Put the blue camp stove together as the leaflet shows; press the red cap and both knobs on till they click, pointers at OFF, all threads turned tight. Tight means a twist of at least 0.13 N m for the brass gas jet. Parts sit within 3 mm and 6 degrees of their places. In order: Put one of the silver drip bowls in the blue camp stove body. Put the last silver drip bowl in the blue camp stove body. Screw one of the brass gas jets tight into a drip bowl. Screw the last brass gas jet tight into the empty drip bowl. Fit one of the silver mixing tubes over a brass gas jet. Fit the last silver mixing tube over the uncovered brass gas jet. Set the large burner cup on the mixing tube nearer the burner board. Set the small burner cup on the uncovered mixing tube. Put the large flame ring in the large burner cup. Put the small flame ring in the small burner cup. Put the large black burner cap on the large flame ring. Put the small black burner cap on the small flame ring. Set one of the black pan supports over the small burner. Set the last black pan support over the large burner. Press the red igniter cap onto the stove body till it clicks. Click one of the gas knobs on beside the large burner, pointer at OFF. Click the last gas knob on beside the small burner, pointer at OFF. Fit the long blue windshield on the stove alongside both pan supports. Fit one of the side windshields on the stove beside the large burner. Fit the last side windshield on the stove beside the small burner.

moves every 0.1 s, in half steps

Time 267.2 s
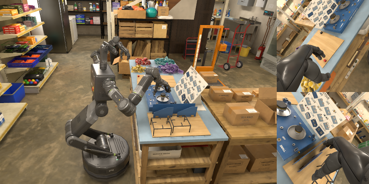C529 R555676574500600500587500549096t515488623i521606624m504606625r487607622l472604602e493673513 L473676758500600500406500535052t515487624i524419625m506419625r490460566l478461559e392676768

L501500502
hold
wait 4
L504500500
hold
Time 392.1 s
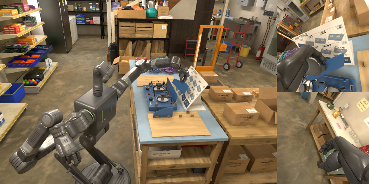C529 R438676405500600500573500431026t515526625i524567625m506568625r490540566l479539560e372689413 L604674615500600500420500440000t515461625i524447626m506447626r490459559l479459554e518649637

L494486506
L483474515e495512510
L458472535e484538531
L433480556e477568547
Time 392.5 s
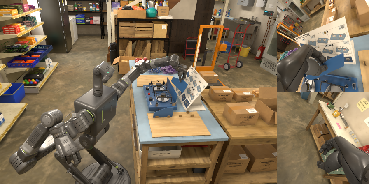C529 R438676405500600500573500431026t515526625i524567625m506568625r490540566l479539560e372689413 L601670618500600500420500441000t515461625i524447626m506447626r490459559l479459554e517652639

L420488576e465580554
L418494584e463580548
L421496589
L427496593
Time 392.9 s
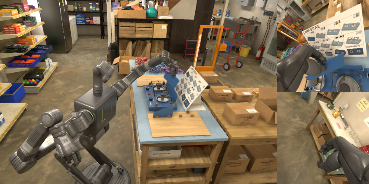C529 R437676405500600500573500431026t515526625i524567625m506568625r490540566l479539560e372689414 L585668634501600500420500440000t515461625i524447626m506447626r490459559l479459554e510668649

L435496595
L440496599500496500500
L450498595498486497500
L456500594496474493500
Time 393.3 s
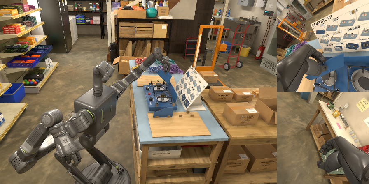C529 R437676405500600500573500431026t515526625i524567625m506568625r490540566l479539560e372689414 L572668653502600499422501438000t515461625i524447626m506447626r490459559l479459554e503678653

L460504596494460490500
L464510603492446486500
L467520608492436484500e464524514
Re494498501 L473530607495432480500e448514517
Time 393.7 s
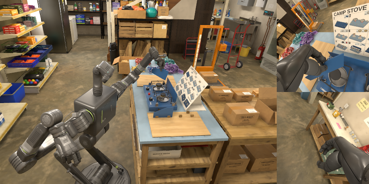C529 R437676405500600500573500431026t515526625i524567625m506568625r490540566l479539560e372688414 L565670674512599495447502415000t515461625i524447626m506447626r490459559l479459554e498684655

L480544603497430479500m500503498
L485558595498432478500
L493574574501440478500
L496586551503448482500
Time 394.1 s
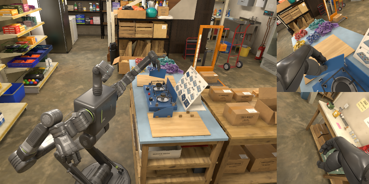C529 R437676405500600500573500431026t515526625i524567625m506568625r490540566l479539560e372688414 L562681693528596502490505401000t515461625i524447626m507447626r490459559l479459554e488689658

L499580529504462488500
L500558512503476493500
L501532502502490496500
hold
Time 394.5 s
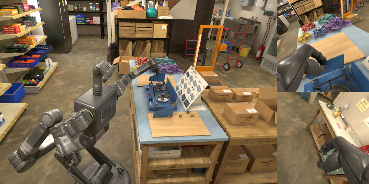C529 R437676405500600500573500431026t515526625i524567625m506568625r490540566l479539560e372688414 L562694698532594510509507401000t515461625i524447626m507447626r490459559l479459554e483693658

hold
hold
hold
hold
L502496496
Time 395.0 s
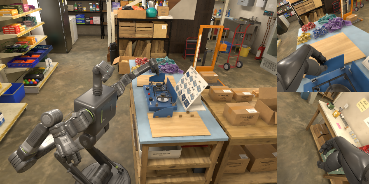C529 R437676405500600500573500431026t515526625i524567625m506568625r490540566l479539560e372688414 L562695698533594510509507401000t515461625i524447626m507447626r490459559l479459554e482693658

L501496495
hold
hold
Lt502491498
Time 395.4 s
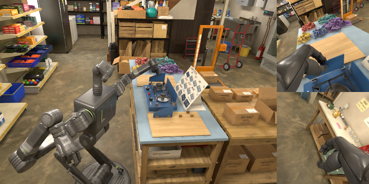C529 R437676405500600500573500431026t515526625i524567625m506568625r490540566l479539560e372688414 L562694697533594510509507401000t515461625i524447626m507447626r490459559l479459554e482693658

hold
L502498499500498500500
L502498499499496498500
L501498497498496497500
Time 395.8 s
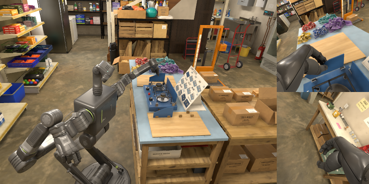C529 R437676405500600500573500431026t515526625i524567625m506568625r490540566l479539560e372688414 L562694697533594510511507401000t515461625i524447626m507447626r490459559l479459554e482693658

L501496497498496497500
L501496497500494496500
hold
L502498496
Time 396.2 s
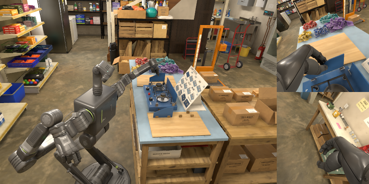C529 R437676405500600500573500431026t515526625i524567625m506568625r490540566l479539560e372688414 L562694697535593510514506401000t515461625i524447626m507447626r490459559l479459554e482693658

hold
hold
hold
L501500497499502503500
L500502496497504507500
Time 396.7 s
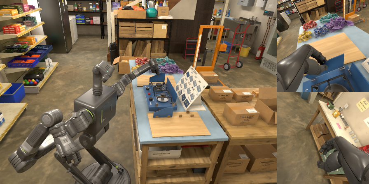C529 R437676405500600500573500431026t515526625i524567625m506568625r490540566l479539560e372688414 L562695697534593510513505401000t515461625i524447626m507447626r490459559l479459554e483693658

L500502496497504507500
hold
L501500497
L501504497
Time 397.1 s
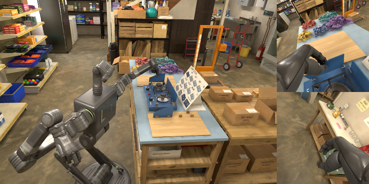C529 R437676405500600500573500431026t515526625i524567625m506568625r490540566l479539560e372688414 L562695697532594508512505401000t515461625i524447626m507447626r490459559l479459554e483693658

L501508497
L502508499
L502508499
L501506497
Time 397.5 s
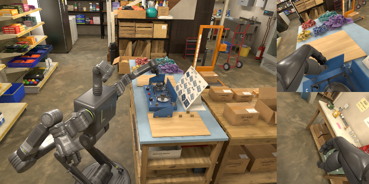C529 R437676405500600500573500431026t515526625i524567625m506568625r490540566l479539560e372688414 L562697697532594508512505401000t515461625i524447626m507447626r490459559l479459554e482693658

L502506496
L506502499
L509502499
L511502498
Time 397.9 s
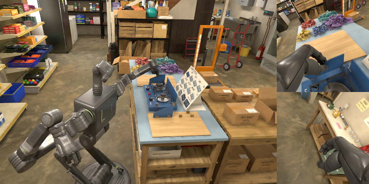C529 R437676405500600500573500431026t515526625i524567625m506568625r490540566l479539560e372688414 L563699697532594508512505401000t515461625i524447626m507447626r490459559l479459554e482693658

L506504499
L501506497
L496508498501500497500
L496510498500500496500
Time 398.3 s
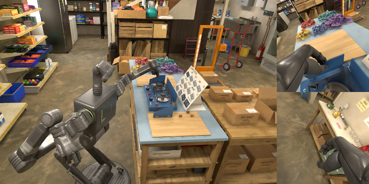C529 R437676405500600500573500431026t515526625i524567625m506568625r490540566l479539560e372688414 L563700697533594508512505401000t515461625i524447626m507447626r490459559l479459554e481694659

L496510498500500496500
L496508498500500496500e490516499
L496508498e490514499
L499510498e490512499
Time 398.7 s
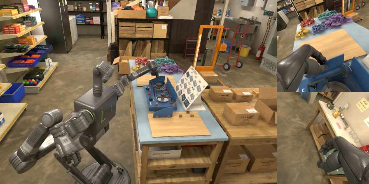C529 R437676405500600500573500431026t515526625i524567625m506568625r490540566l479539560e372689414 L562703697535593508512504401000t515461625i524447626m507447626r490459559l479459554e479696658

L502508496e495508499
L501508497
L501504497
hold
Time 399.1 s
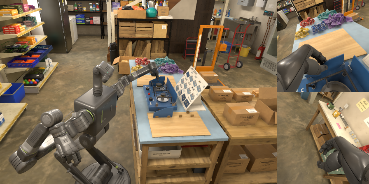C529 R437676405500600500573500431026t515526625i524567625m506568625r490540566l479539560e372688414 L562704697536593508512504401000t515461625i524447626m507446626r490459559l479459554e479697658

hold
hold
hold
L502500499
L502502499
hold
hold
L502498499
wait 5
Lt501494498i500503499m500502499
Lt500499500i500501500m500501500
Lt500501500i500499500m500499500
Lt500502500i499499500m500499500
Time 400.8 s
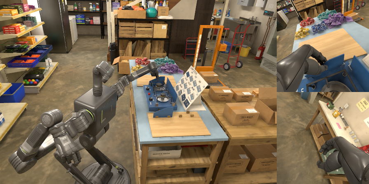C529 R437676405500600500573500431026t515526625i524567625m506568625r490540566l479539560e372688414 L562704697535593508512504401001t515462626i524446626m507446626r490459559l479459554e479697658

Lt500502500i500498500m500498500
Lt500502500i500497500m500497500
Lt500506500i500493500m500493500r500500502l500500501
Lt500505499i500493499r500500503
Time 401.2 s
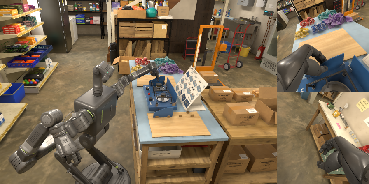C529 R437676405500600500573500431026t515526625i524567625m506568625r490540566l479539560e372688414 L562704697535593508512504401007t515465626i524443626m507442626r490459559l479459554e479697658

Li500496499r500500503l500500502
Lt500501499r500500503
Ll500500502
Lm499500499r500500502
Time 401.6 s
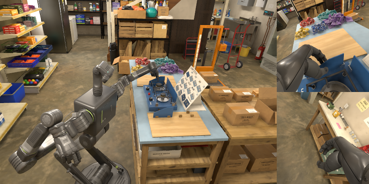C529 R437676405500600500573500431026t515526625i524567625m506568625r490540566l479539560e372688414 L562704697535593508512504401014t515468624i524439625m507438626r490459563l478459556e479697658

Lr500500502l500500502
hold
Lr500501501
Lr500501501l500501501
L501496497
L501486497l501501502
L501476497l501501501
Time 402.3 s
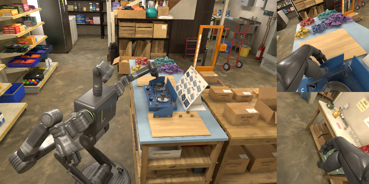C529 R437676405500600500573500431026t515526625i524567625m506568625r490540566l479539560e372688414 L562704697535593508512504401014t515468624i524439625m506438625r490460566l478460559e479697658

L502464499
L503456493501504502500t500503500i500497500m500497500
L503444477501516502500
L505444453502532503500
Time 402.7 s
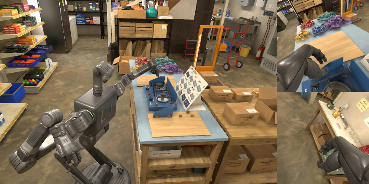C529 R437676405500600500573500431026t515526625i524567625m506568625r490540566l479539560e372688414 L562696696535593507508504400018t515470624i524437625m506436625r490460566l479461560e481694658

L505458418503550505500
L505478392502564508500e487518498
L507496379503576510500e482528497
L508504377505582509500
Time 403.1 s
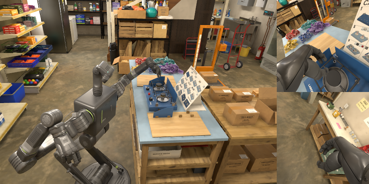C529 R437676405500600500573500431026t515526625i524567625m506568625r490540566l479539560e372688414 L563690676531595495468506406020t515471624i524436625m506435625r490460566l479461560e479697658

L507510384505584509500
L508510388507586508500
L508510393506586506500e493516497
L507508395508586505500e501512497
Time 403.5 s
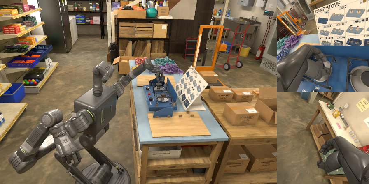C529 R437676405500600500573500431026t515526625i524567625m506568625r490540566l479539560e372688414 L563692654520597485422507438020t515471624i524436625m506435625r490460566l479461560e477699658

L508508397508586505500e508508498
L509508399508586502500e515500498
L508508400509586499500e520496498
L507508398508586498500e522492498
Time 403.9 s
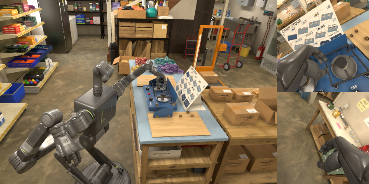C529 R437676405500600500573500431026t515526625i524567625m506568625r490540566l479539560e372688414 L564694635509598483401508492020t515471624i524436625m506435625r490460566l479461560e479700658

L507508398508586498500e529484499
L508508397507586496500e534480498
L507508395507584496500e537474499
L507508391506584494500e545466497
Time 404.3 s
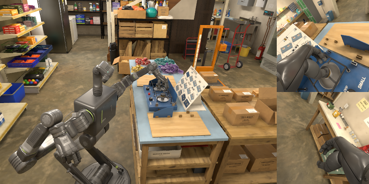C529 R437676405500600500573500431026t515526625i524567625m506568625r490540566l479539560e372688414 L565695615502599486413509548020t515471624i524436625m506435625r490460566l479461560e486695657

L507510386505586492500e554456493
L508508381504584491500
L506510373502582492500
L506512370502578492500
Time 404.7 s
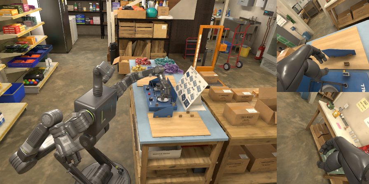C529 R437676405500600500573500431026t515526625i524567625m506568625r490540566l479539560e372689413 L565697592501599490453510588020t515471624i524436625m506435625r490460566l479461560e498685655

L505520380500566493500
L506524401499550494500
L504528437498530497500
L504526467497516499500
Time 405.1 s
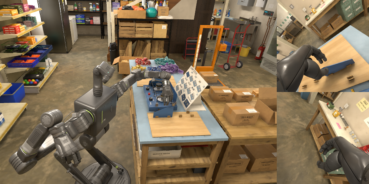C529 R437676405500600500573500431026t515526625i524567625m506568625r490540566l479539560e372689413 L566701572501599490488510599020t515471624i524436625m506435625r490460566l479461560e509675650

L503518489
hold
L502502499500500500500
L502500499
hold
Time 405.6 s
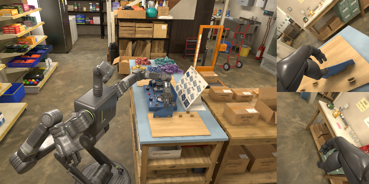C529 R437676405500600500573500431026t515526625i524567625m506568625r490540566l479539560e372689413 L566704571501599489491511599020t515471624i524436625m506435625r490460566l479461560e510675649

L502510499
L503524501
L503538501
L503542501t500499500i500501500
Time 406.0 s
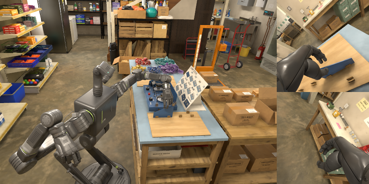C529 R437676405500600500573500431026t515526625i524567625m506568625r490540566l479539560e372689413 L566708571501599489491511599020t515471624i524436625m506435625r490460566l479461560e510676650

L502540499t500495500i500505500m500504500
L502530499
L502518499t500495500i500505500m500504500
Lt500496500i500505500m500504500
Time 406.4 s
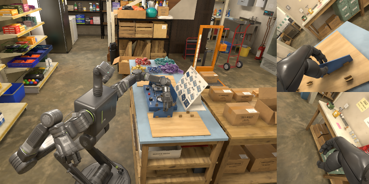C529 R437676405500600500573500431026t515526625i524567625m506568625r490540566l479539560e372689413 L566714571501599489491511599011t515466624i524441625m506439625r490460566l479461560e509677650

Lt500496500i500505500m500504500
Lt500496500i500505500m500504500
Lt500496500i500506500m500505500
Lt500496500
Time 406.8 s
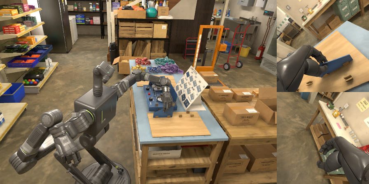C529 R437676405500600500573500431026t515526625i524567625m506568625r490540566l479539560e372689413 L566714571501599489491511599002t515462625i524446626m506444625r490460566l479461560e509677650

Lt499500500i499501499m500505500
Lt500497499i499503499m501500500
Lt500493498i499505499m500501499r500500498l500500498
Lr500500497
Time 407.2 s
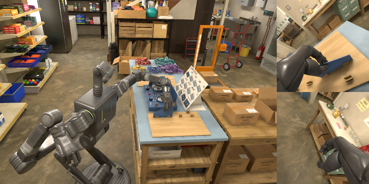C529 R437676405500600500573500431026t515526625i524567625m506568625r490540566l479539560e372689413 L566714571501599489491511599000t515462625i524447626m506446625r490460566l479461559e509677650

Lt501493498m500502499l501500497
L502496499i498506498r500500497
L502484499i498505498r500500497l500500498
L502468499l500499498
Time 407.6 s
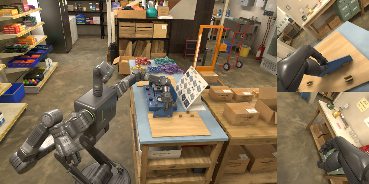C529 R437676405500600500573500431026t515526625i524567625m506568625r490540566l479539560e372689413 L566713571501599489491511599000t515462625i524448626m507446625r491460562l479461556e509677650

L502454499e503488498
L502444499r499499499l500499499e505484497
L502440499e504484495
L502448499e506488494
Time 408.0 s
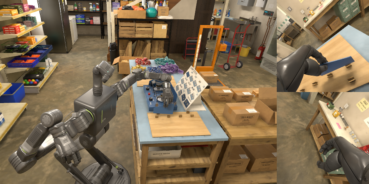C529 R437676405500600500573500431026t515526625i524567625m506568625r490540566l479539560e372688414 L566703571501599489491511599000t515461625i524448626m507446625r490459560l479460554e510674649

L502468499e502492496
L502488499e499496498
Le498498501
hold
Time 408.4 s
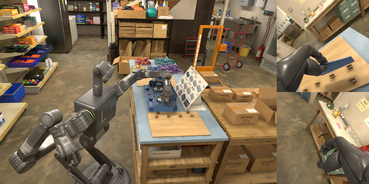C529 R437676405500600500573500431026t515526625i524567625m506568625r490540566l479539560e372689414 L566699571501599489491511599000t515461625i524448626m507446625r490459560l478460554e511673649

hold
L507494515
L513486537
L520474572500498500500
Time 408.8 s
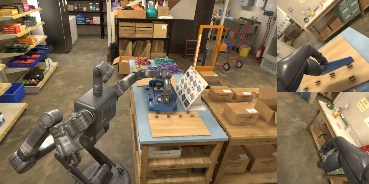C529 R437676405500600500573500431026t515526625i524567625m506568625r490540566l479539560e372688414 L567698574501599489491511599000t515461625i524448626m507446625r490459560l478460554e510674649

L525468597
L527470607500498500500
L526478598i499503499m499503499r500499499l500500499
L521496569
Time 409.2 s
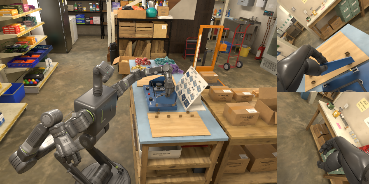C529 R437676405500600500573500431026t515526625i524567625m506568625r490540566l479539560e372689414 L572693594502599488490512599000t515461625i524448626m506446625r490459560l478460554e507676651

L513512537503500501500
L505514513
hold
L502500499
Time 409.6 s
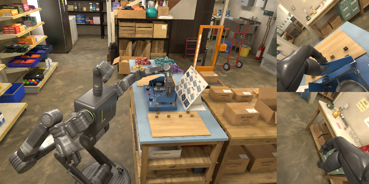C529 R437676405500600500573500431026t515526625i524567625m506568625r490540566l479539560e372689414 L573695599501599489490511599000t515461625i524448626m506446625r490458559l478460554e506677652

hold
hold
L502498499502496499500
L501498497503492498500
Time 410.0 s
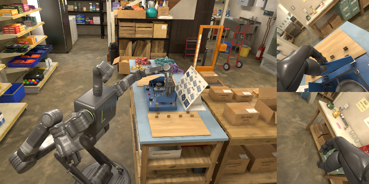C529 R437676405500600500573500431026t515526625i524567625m506568625r490540566l479539560e372689414 L573695599502599490489510599000t515461625i524448626m506446625r490458559l478460554e506677652

L501498497505490497500
L500498496505490497500
hold
hold
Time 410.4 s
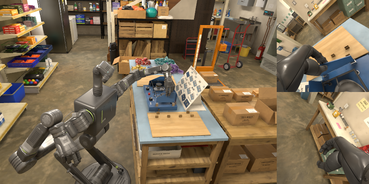C529 R437676405500600500573500431026t515526625i524567625m506568625r490540566l479539560e372688414 L573695599504600493483508598000t515461625i524448626m506446625r490458559l478460554e505678652

hold
L503500498
L503502498499500503500
L501506497499500505500
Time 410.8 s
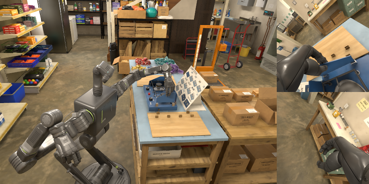C529 R437676405500600500573500431026t515526625i524567625m506568625r490540566l479539560e372688414 L573695599504600493483508598000t515461625i524448626m506446625r490458559l478460554e505678652

L501508497499500505500
L502508499
L502510499
L502510499
